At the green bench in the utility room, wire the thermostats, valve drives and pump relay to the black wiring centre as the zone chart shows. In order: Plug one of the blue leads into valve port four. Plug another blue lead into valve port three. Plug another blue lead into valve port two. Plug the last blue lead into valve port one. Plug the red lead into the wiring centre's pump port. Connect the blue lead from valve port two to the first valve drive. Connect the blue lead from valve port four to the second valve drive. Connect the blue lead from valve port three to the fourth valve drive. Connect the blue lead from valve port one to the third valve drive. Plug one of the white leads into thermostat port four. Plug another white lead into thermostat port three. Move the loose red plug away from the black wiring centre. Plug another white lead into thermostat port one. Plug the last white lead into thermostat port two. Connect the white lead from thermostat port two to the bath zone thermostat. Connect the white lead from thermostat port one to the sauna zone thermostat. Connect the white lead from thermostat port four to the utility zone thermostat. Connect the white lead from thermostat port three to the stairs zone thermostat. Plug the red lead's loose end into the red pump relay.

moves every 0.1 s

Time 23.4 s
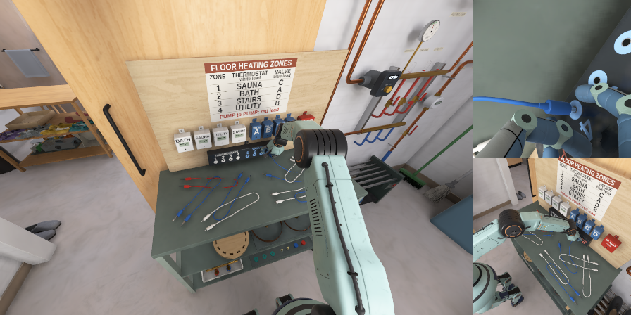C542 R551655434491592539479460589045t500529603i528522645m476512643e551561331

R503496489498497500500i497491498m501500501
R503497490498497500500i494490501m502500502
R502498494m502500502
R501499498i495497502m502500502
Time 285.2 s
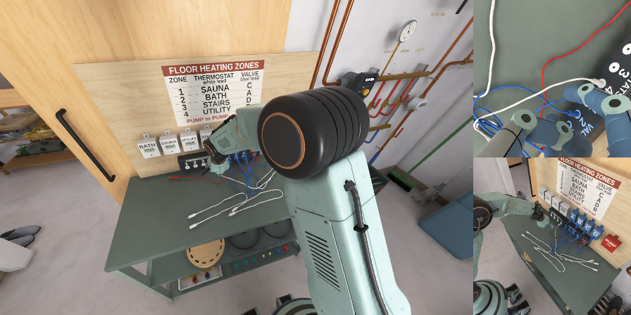C542 R480631377491592537480462590036t500529602i521512647m479513646e523524293

R540478479499508499500
R546482490499508499500
R551484498499508500500
R552486503499509500500
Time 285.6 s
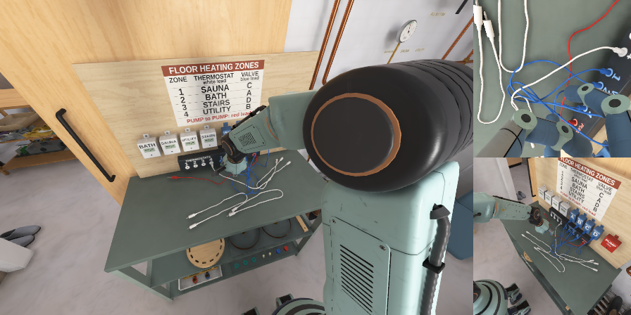C542 R496624371495592538489462592036t500529602i521512647m479513646e533516283

R552487505499509499500
R552487506500508499500
R551490509500509499500
R550494512500510499500
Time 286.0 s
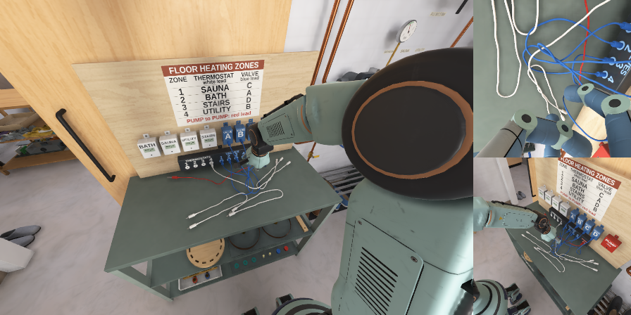C542 R519618373499593538501462593036t500529602i521512647m479513646e539513279

R549501518499510499500
R547506524499510499500
R544511528499511499500
R542514529499511500500
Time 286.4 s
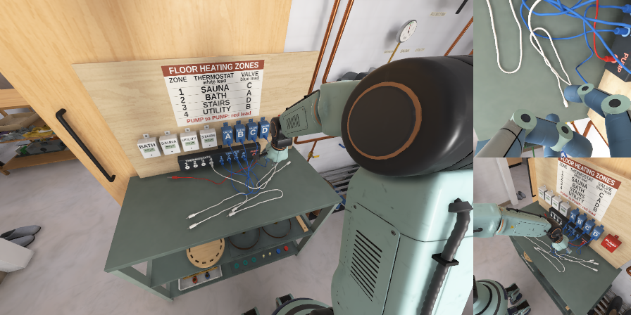C542 R540619381505593536514464592036t500529602i521512647m479513646e543516286

R542515530500511500500
R541515531500511499500
R540515531500511499500
R540515530500511500500
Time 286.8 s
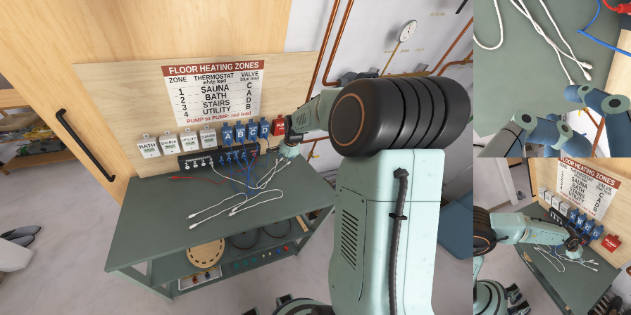C542 R561626395512594533531465588036t500529602i521512647m479513646e548524300

R540515529500510500500
R537514528500509500500
R528511522500508499500
R519507515500506499500
